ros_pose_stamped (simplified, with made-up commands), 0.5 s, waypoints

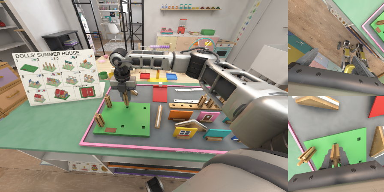R 489 -107 97, 0 0 -100, -47 -88 0, 21. L 243 323 318, 0 0 -100, 0 -100 0, 110. Base. Head -25 42. Camera 116 -35 444, 67 -32 -67, -42 -91 0
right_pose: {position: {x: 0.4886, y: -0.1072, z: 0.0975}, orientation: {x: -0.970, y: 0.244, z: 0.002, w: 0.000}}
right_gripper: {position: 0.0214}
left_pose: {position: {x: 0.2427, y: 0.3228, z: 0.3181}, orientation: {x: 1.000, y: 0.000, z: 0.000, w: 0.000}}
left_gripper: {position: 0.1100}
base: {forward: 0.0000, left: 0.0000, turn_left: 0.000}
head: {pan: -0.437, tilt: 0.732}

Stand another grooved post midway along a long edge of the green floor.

right_pose: {position: {x: 0.4898, y: -0.1045, z: 0.0882}, orientation: {x: -0.971, y: 0.239, z: 0.002, w: 0.000}}
right_gripper: {position: 0.0003}
left_pose: {position: {x: 0.2424, y: 0.3227, z: 0.3182}, orientation: {x: 1.000, y: 0.000, z: 0.000, w: 0.001}}
head: {pan: -0.434, tilt: 0.732}
